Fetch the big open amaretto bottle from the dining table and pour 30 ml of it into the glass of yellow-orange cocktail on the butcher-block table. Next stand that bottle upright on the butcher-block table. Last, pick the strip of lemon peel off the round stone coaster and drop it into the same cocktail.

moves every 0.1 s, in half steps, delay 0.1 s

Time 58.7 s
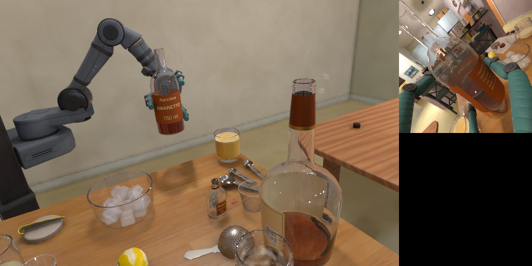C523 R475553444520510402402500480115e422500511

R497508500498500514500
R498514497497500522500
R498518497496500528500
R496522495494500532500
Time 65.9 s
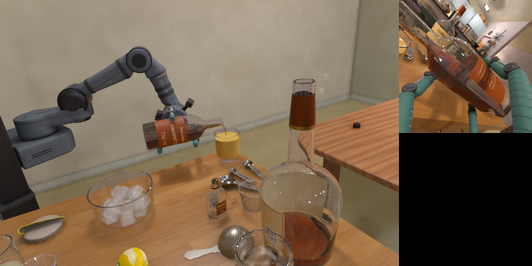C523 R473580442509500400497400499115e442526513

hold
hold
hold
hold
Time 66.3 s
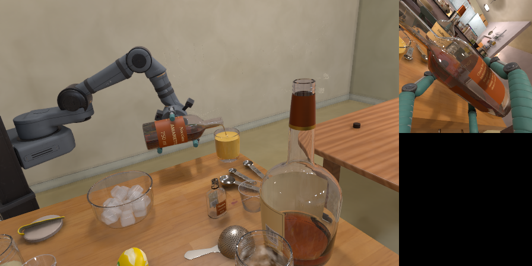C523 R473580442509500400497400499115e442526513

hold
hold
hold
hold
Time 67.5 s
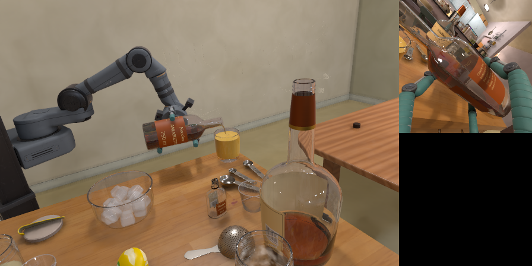C523 R473580442509500400497400499115e442526513

hold
hold
hold
hold
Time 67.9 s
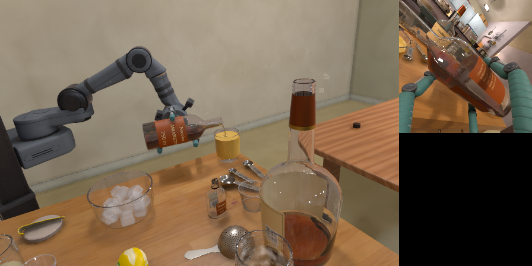C523 R473580442509500400497400499115e442526513

hold
hold
hold
hold
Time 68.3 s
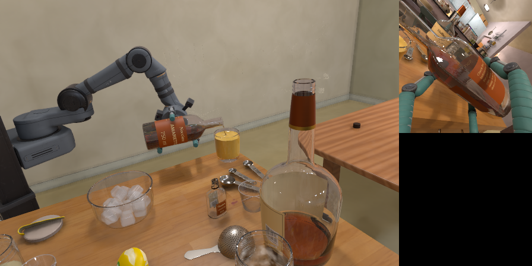C523 R473580442509500400497400499115e442526513

hold
hold
hold
hold
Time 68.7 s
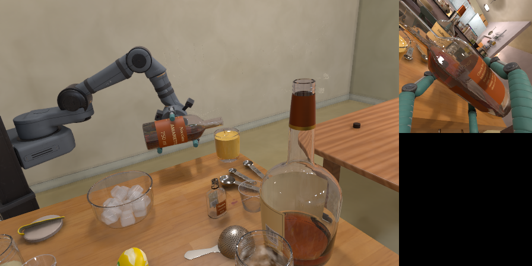C523 R473580442509500400497400499115e442526513

hold
hold
hold
hold
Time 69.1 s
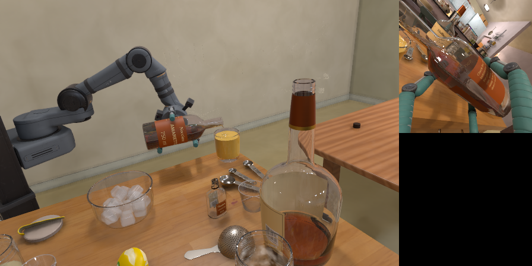C523 R473580442509500400497400499115e442526513

R498496501501500492500
R498496501502500483500
R500494500506500481500
R499492498504500482500
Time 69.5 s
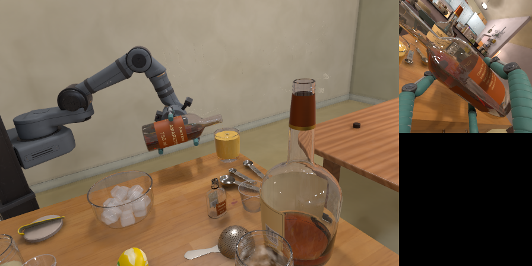C523 R473580442509501400489401498115e442526513

R498490497504500485500
R498492497501500492500
hold
hold
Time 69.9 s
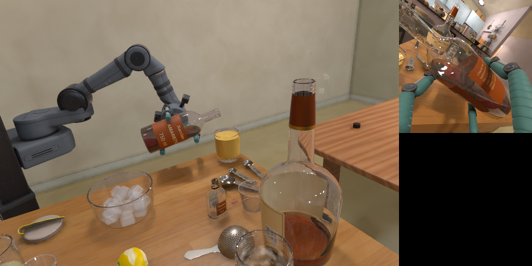C523 R473579441509502400479402496115e441524513

hold
hold
hold
hold
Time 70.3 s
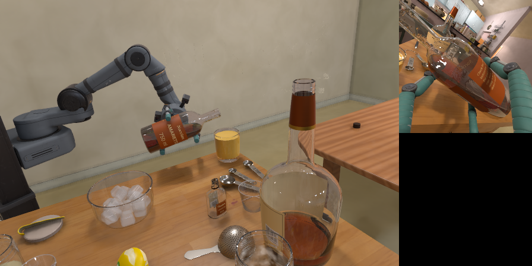C523 R473579441509502400480402496115e441524513

hold
hold
hold
hold
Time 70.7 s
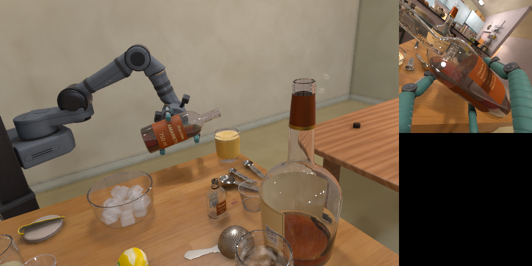C523 R473579441509502400480402496115e441524513

R500494497504500495500
R503494490503500488500
R502492483505500479500
R506492478507500475500
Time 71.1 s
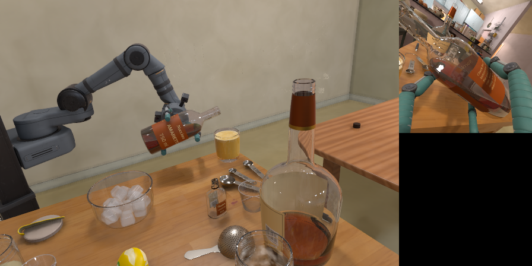C523 R474579440509503400473404495115e441523512

R508492477509498471500
R509492476509498468500
R509490476506500468500
R508490474507500470500
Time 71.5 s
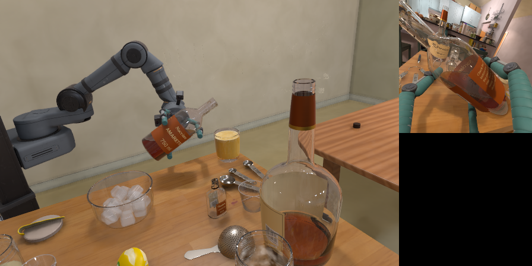C523 R476578435512506401453412489115e440521508

R508492474507498470500
R507490475507500470500
R508490477507500470500
R509490476508498467500
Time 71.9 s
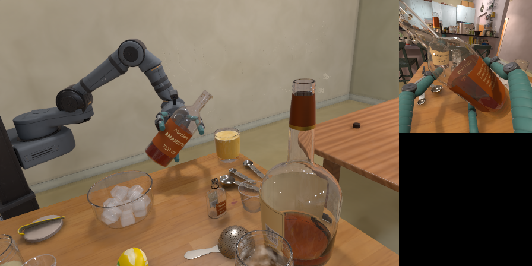C523 R478577429514508401430430484115e439519503

R508492474509498468500
R507492475507500470500
R508490477507500470500
R509490476507498470500
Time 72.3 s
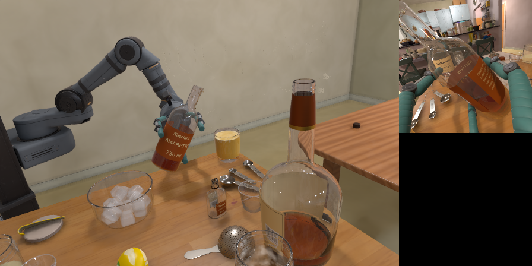C523 R480576423517510402415452480115e438517498

R509490476507498470500
R508490474508500467500
R509490476508500467500
R508492477507500470500
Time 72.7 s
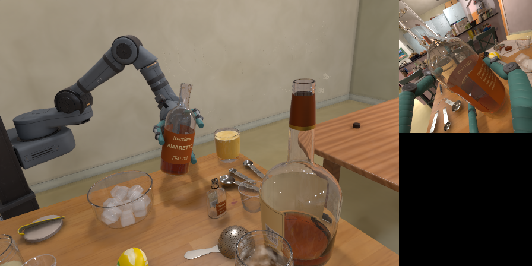C523 R483574417521511403405477477115e438515493

R506498478507498472500
R506508481507498475500
R503524488504500485500
R502534496
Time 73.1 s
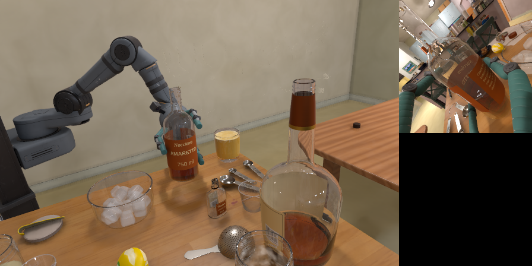C523 R484576413524511404403499476115e438515489

R501534502
R498526501
R496512501
hold
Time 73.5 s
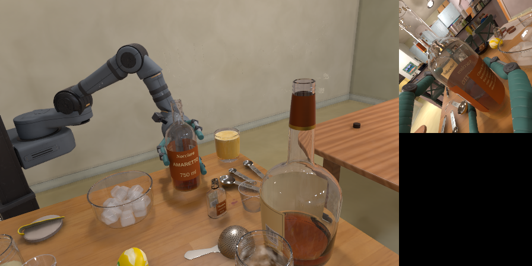C523 R485583412524510403403499476115e442522488

hold
R498496501500500500500
R498496501
R498496501500500500500
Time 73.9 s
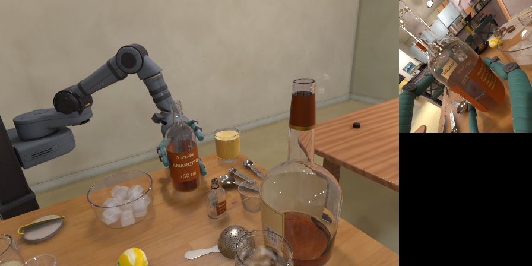C523 R485584412524510403403500476115e442522488

R498500501
R498504501
R498504501500500500500
R498504501
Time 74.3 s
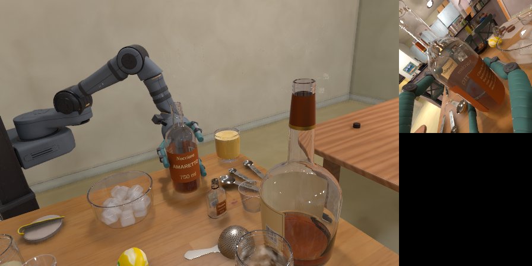C523 R485585413524510403403500476115e442523488

R498506501
R498506501
R498496501
hold
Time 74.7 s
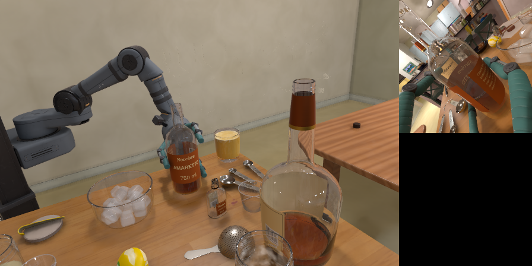C523 R485585413524510404403500476115e443524488

hold
R498496501
hold
hold
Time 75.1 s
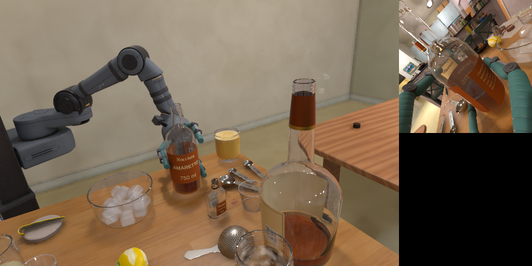C523 R485585413524510404403500476115e442524488

R500498500500500500513
hold
hold
hold
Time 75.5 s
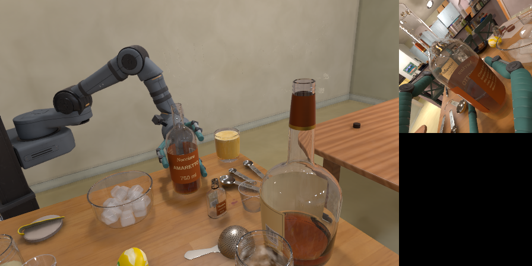C523 R485585413524510403403500476124e442523488

hold
hold
hold
R500502500
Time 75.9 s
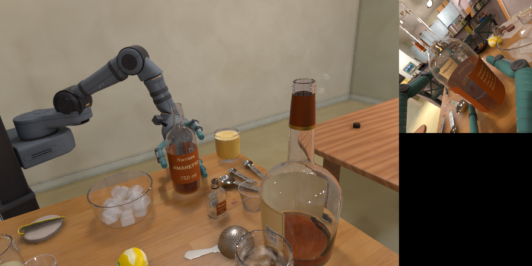C523 R485585413524510404403500476128e442523488

R499498506
R496486518
R492470533
R489456548
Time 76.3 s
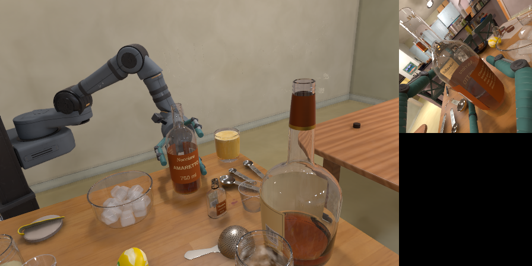C523 R484583415524510404403500476128e442522489

R485450556
R481446559502502499500
R468448554502506496500
R440460540506512491500
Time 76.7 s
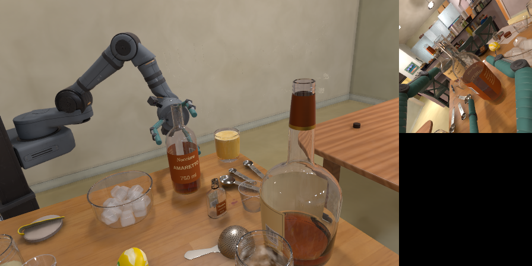C523 R481572427524511404403501476128e436513499

R415472523509520486500
R403480507511526482500
R402486498513528480500
R412494493515528479500
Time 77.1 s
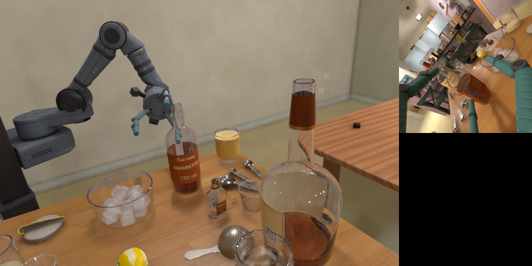C523 R462566432512516402401513491128e426503504

R426498488515528479500
R441502481515528479500
R454506475515530479500
R463510473515528479500
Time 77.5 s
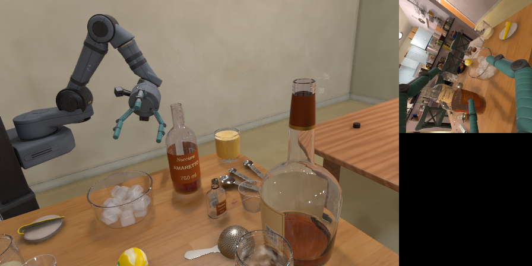C523 R448566430498525403404527509128e419497502

R467510472515526479500
R467508472515526479500
R467508472516526481500
R468510474516526481500
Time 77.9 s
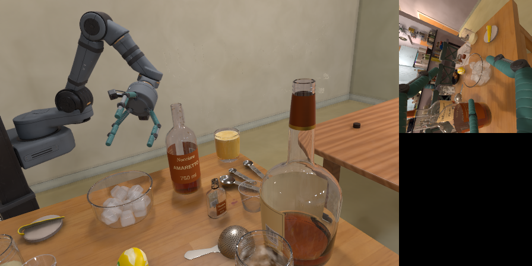C523 R440567424483537409414540532128e416494496

R468510474515526479500
R468510474515526479500
R467508475513526480500
R468508474513526480500
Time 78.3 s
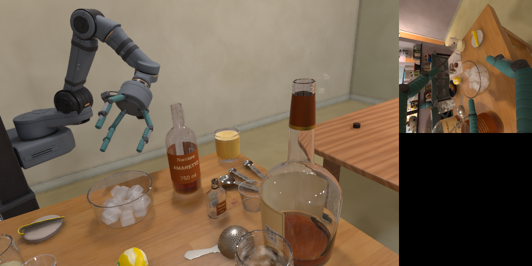C523 R432570418471552419432548555128e411492490

R468510474515526479500
R468510474515526479500
R469510475515526479500
R469510475515526479500
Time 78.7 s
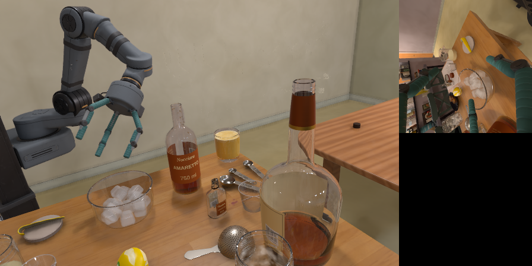C523 R426572413466563430450550570128e407490483

R469508475515524479500
R468508474515524479500
R468510474516526481500
R469510475516526481500
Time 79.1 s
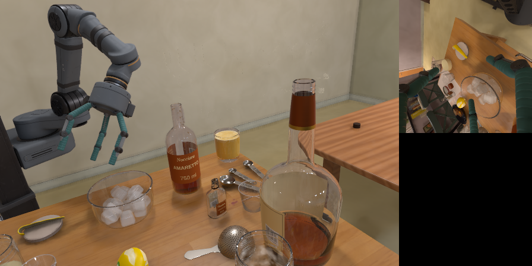C523 R418574407465577447476548585128e401488476

R469510475515526479500
R469508475515526479500
R469508475515526479500
R471508474515526479500
